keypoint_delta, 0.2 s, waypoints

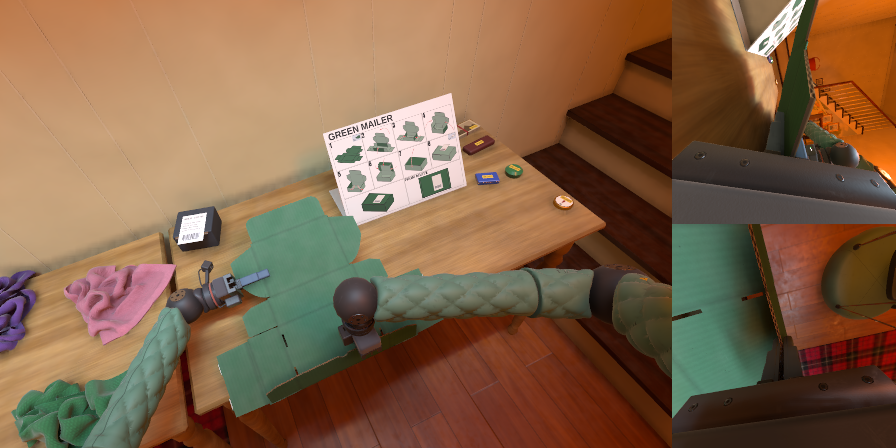R -27 835 351, 1 100 -2, 39 -3 -92, 3. L -269 777 532, 92 0 39, 16 -91 -39, 3. Base. Camera 1659, -8 75 66, 99 11 0

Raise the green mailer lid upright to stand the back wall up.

R526513441470481574466494584 L500500500499505502501497498 B500500500
